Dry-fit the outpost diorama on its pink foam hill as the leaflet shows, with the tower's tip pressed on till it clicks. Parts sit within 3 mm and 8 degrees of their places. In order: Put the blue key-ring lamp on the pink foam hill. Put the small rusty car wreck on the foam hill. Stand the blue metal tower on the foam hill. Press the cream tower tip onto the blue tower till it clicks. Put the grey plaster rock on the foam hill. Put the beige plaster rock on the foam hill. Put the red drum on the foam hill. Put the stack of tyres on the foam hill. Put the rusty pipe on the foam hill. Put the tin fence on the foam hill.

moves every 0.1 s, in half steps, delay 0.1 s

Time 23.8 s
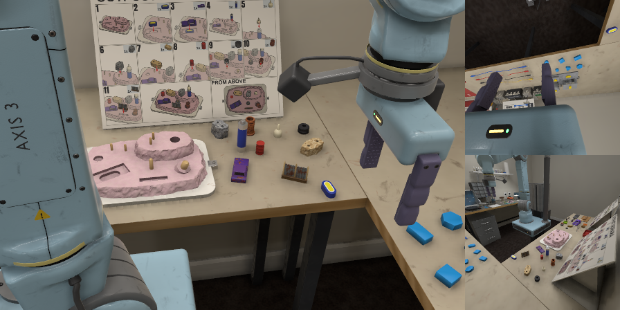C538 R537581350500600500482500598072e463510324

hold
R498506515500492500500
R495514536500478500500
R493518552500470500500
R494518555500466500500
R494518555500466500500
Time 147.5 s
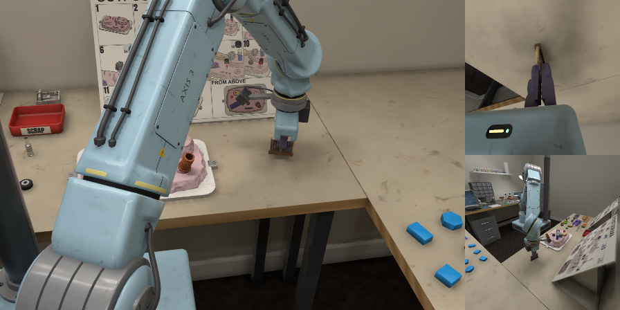C538 R531651454500600500511500599002e492549404

R491456498500496500500
R488454493500496500500
R471454485500492500500
R453454477500492500500
R443452472500492500500
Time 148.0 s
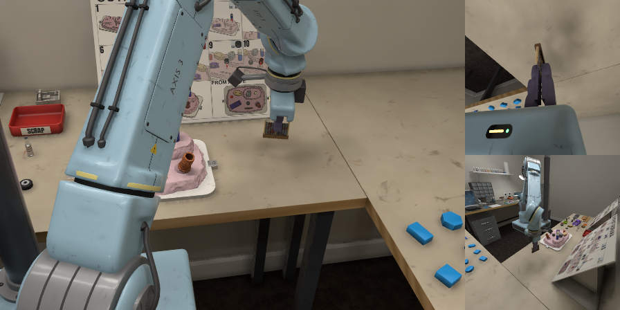C538 R525639452500600500506500600002e488541398

R439454471500490500500
R427472467500488500500
R414492465498488501500e450466468
R409498462498488501500
R411496461500488500500
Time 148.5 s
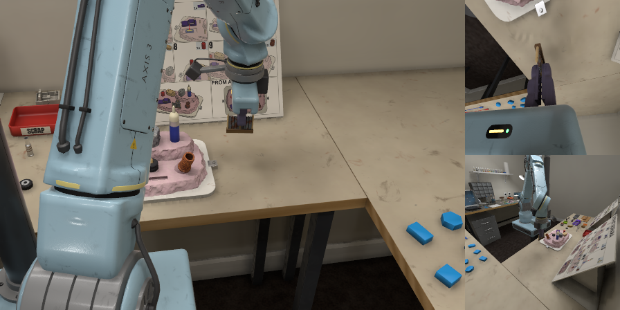C538 R505631443500600500496500600002e476529388

R412496457500488500500
R413498459500486500500
R413502461500486500500
R411504461498488501500
R415512467
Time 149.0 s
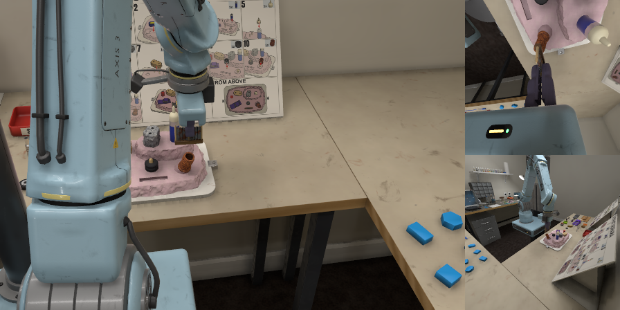C538 R482631432500600501484500599002e466522377

R425522474500498500500
R450534484
R473542491
R489538497
R496528499
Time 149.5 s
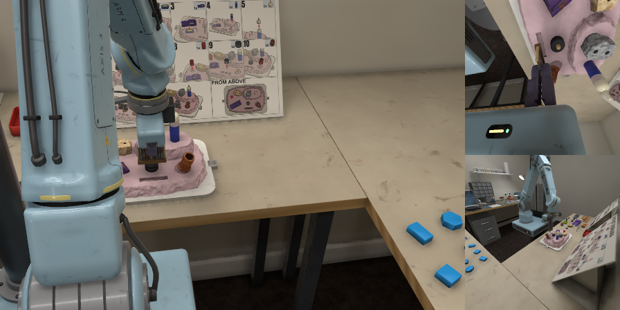C538 R467639427501600500482500598002e459522377

R500522500
R500520500
R500512500
hold
hold
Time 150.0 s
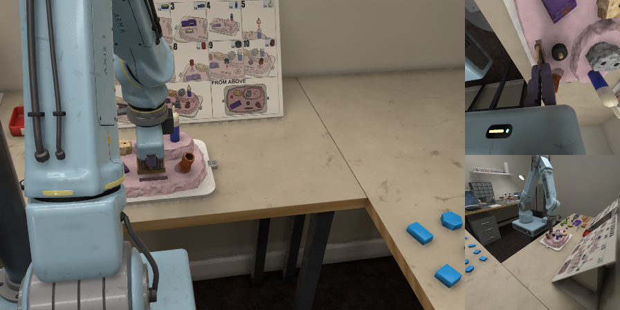C538 R467644427500600500482500598002e459525382

R502510501
R504520501499500502500
R504520501
R502514499
R500508500
